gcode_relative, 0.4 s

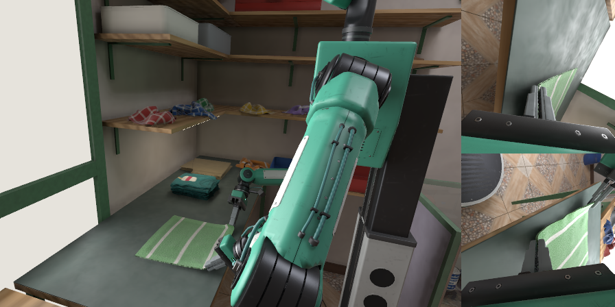R 385 -50 829, 4 70 -71, 5 71 70, 4. L 377 211 830, 76 -5 -65, 65 10 76, 3. Base. Camera 141 830 1387, 28 -92 -28, -95 -30 5

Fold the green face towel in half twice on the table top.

T1 G91 G1 X0.9 Y-16.0 Z2.0 A-0.2 B-0.3 C0.0 S19.7
T2 G91 G1 X-19.7 Y3.3 Z3.0 A0.1 B0.2 C0.0 S19.9
